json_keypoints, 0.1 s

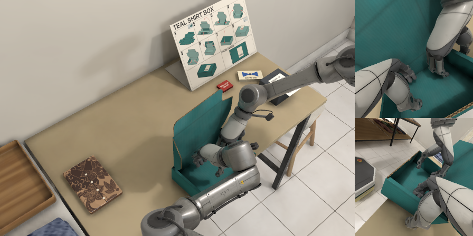R 622 -141 21, 1 -7 -100, -9 99 -7, 57, tips 13 14 134, 25 87 136, 7 87 135, -11 87 131. L 599 -7 57, 0 1 -100, -100 -8 0, 56, tips 13 -15 134, 25 -87 136, 7 -87 135, -11 -87 132. Base. Camera 151 529 1148, 49 -41 -77, -64 -77 1
{"right": {"points": [621.7, -131.9, 140.9, 625.7, -178.6, 24.0, 619.0, -102.5, 18.5], "thumb": [12.7, 14.5, 134.0], "index": [24.8, 87.3, 135.5], "middle": [6.7, 87.2, 135.3], "ring": [-11.2, 87.0, 131.5]}, "left": {"points": [599.1, -7.9, 177.0, 561.2, -10.2, 57.0, 636.5, -4.2, 56.9], "thumb": [12.8, -15.1, 133.8], "index": [25.0, -86.7, 135.7], "middle": [6.7, -87.0, 135.3], "ring": [-11.4, -87.2, 131.5]}, "base": [0.0, 0.0, 0.000]}

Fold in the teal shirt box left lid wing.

{"right": {"points": [620.7, -131.3, 128.8, 624.9, -182.1, 13.5, 618.4, -105.4, 5.4], "thumb": [12.8, 15.3, 134.1], "index": [23.9, 89.1, 136.3], "middle": [6.5, 87.5, 135.3], "ring": [-11.2, 87.2, 131.5]}, "left": {"points": [604.5, -6.2, 144.7, 566.7, -9.1, 24.8, 641.7, -3.1, 24.7], "thumb": [12.6, -15.2, 133.8], "index": [25.1, -86.6, 135.3], "middle": [6.2, -87.1, 135.4]}, "base": [0.0, 0.0, -0.001]}
